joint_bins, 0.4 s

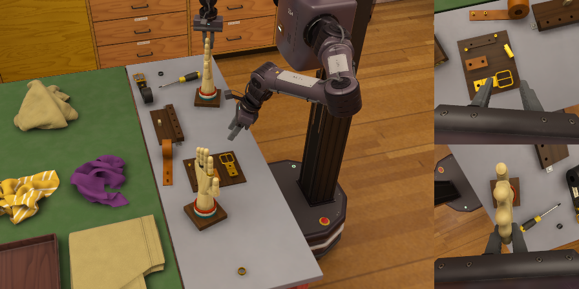R joints 137 53 -128 132 -73 20 94, 364 -212 245, 0 0 -100, 94 -35 0, 15. L joints 102 74 -119 139 -56 -27 -52, 392 206 145, 41 -14 -90, -33 -95 0, 46. Torso joints 740. Camera 808 1482 1295, -20 -71 -67, -96 27 1

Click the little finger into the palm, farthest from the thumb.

121 127 125 125 132 121 126 0 128 126 128 126 128 130 129 106 127
